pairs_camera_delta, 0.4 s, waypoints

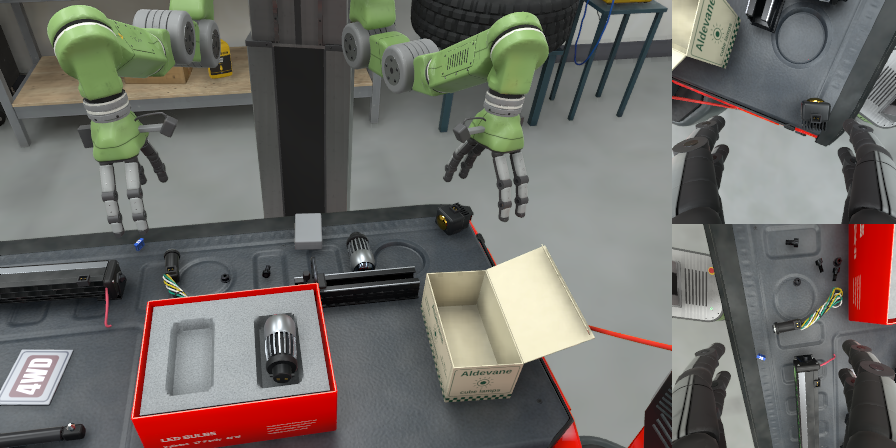R -312 -38 866, 9 80 59, 6 59 -81, 126, tips 18 -74 147, 18 74 147, -18 74 147, -18 -74 147. L 258 -57 947, -6 85 53, -47 -49 73, 126, tips 18 74 147, 18 -74 147, -18 -74 147, -18 74 147. Camera 686, 1 -76 -65

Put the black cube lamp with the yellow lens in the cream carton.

R: position x=+0 y=+1 z=+0 | L: position x=-5 y=-3 z=+6 rotation rx=-5.6 ry=+1.8 rz=-2.2 grip=-18 thumb thumb_x=+0 thumb_y=-13 thumb_z=+0 index index_x=+0 index_y=+13 index_z=+0 middle middle_x=+0 middle_y=+13 middle_z=+0 ring ring_x=+0 ring_y=-13 ring_z=+0
